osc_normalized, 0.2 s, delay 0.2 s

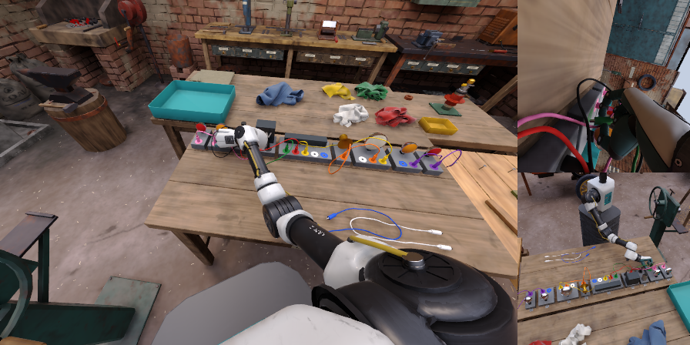R 744 -145 856, 87 -7 -49, 9 100 2, 0, tips 15 35 106, 25 56 107, 6 45 63, -10 43 56, -22 42 51. Base. Camera 101 -34 1390, 57 -27 -78, -39 -92 3

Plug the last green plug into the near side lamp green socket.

[-0.001, 0.001, 0.003, 0.000, 0.000, 0.000, 1.00, 0.001, -0.009, 0.004, -0.004, 0.008, 0.006, 0.000, 0.000, 0.000, 0.000, 0.000, 0.000, 0.000, 0.000, 0.000, 0.000, 0.000, 0.000]
